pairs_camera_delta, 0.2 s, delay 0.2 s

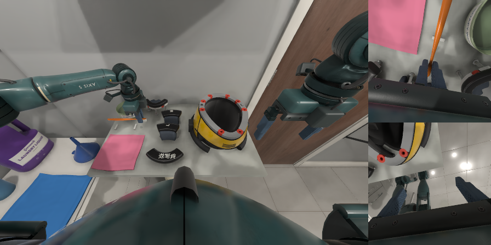R 252 30 315, 0 68 73, 100 0 0, 110. L -198 -16 561, 0 68 73, 0 -73 68, 10. Base. Head 0 47. Camera 477, 0 -68 -73

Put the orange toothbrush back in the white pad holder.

R: position x=+0 y=+0 z=+0 rotation rx=-0.1 ry=+0.0 rz=+0.0 | L: position x=-5 y=+21 z=+42 rotation rx=+0.4 ry=+0.0 rz=+0.1 grip=-10 | base forward=+0 left=+0 turn_left=+0.0 | head pan=+0.0 tilt=-0.1
